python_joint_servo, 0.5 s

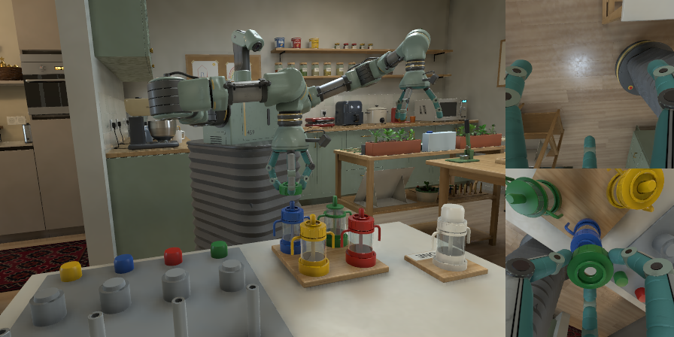R joints 96 49 -91 109 -122 113 -51, 472 -251 185, 0 0 -100, -30 -95 0, 50, tips 0 -32 146, 29 17 146, -29 17 146. L joints 118 47 -101 81 -119 128 -102, 526 339 336, 0 0 -100, 0 -100 0, 142, tips 0 82 147, 71 -41 147, -71 -41 147. Torso joints 319. Base. Camera 1006 -870 373, -72 67 -17, 68 73 -4
right.servo_j([1.674, 0.860, -1.581, 1.894, -2.136, 1.974, -0.882])
right.gripper.move(0.050)
right.move_thumb(0.000, -0.032, 0.146)
right.move_index(0.029, 0.017, 0.146)
right.move_middle(-0.029, 0.017, 0.146)
left.servo_j([2.065, 0.823, -1.770, 1.409, -2.070, 2.240, -1.787])
left.gripper.move(0.142)
left.move_thumb(0.000, 0.082, 0.147)
left.move_index(0.071, -0.041, 0.147)
left.move_middle(-0.071, -0.041, 0.147)
torso.move(0.319)
base.move(0.000, 0.000, 0.000)

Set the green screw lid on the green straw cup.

right.servo_j([1.656, 0.558, -1.606, 1.672, -2.123, 1.916, -1.018])
right.gripper.move(0.035)
right.move_thumb(0.000, -0.021, 0.143)
right.move_index(0.015, 0.009, 0.142)
right.move_middle(-0.015, 0.009, 0.142)
left.servo_j([2.066, 0.824, -1.769, 1.411, -2.070, 2.240, -1.785])
